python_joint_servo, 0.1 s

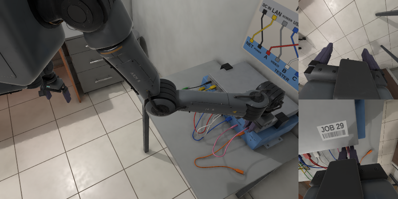R joints 5 22 82 71 -35 -88 6, 172 -759 903, 6 -8 -99, -80 -60 0, 13. L joints -23 12 -37 109 37 -82 2, 221 119 820, 0 0 -100, 0 -100 0, 94. Torso joints 577. Base. Camera -342 -443 1604, 63 12 -77, 19 -98 1
right.servo_j([0.080, 0.384, 1.427, 1.240, -0.614, -1.534, 0.101])
right.gripper.move(0.013)
left.servo_j([-0.409, 0.216, -0.651, 1.911, 0.646, -1.430, 0.035])
left.gripper.move(0.094)
torso.move(0.577)
base.move(0.000, 0.000, 0.000)

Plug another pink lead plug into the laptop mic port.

right.servo_j([0.081, 0.383, 1.430, 1.245, -0.616, -1.541, 0.101])
right.gripper.move(0.023)
left.servo_j([-0.408, 0.215, -0.651, 1.910, 0.646, -1.430, 0.035])
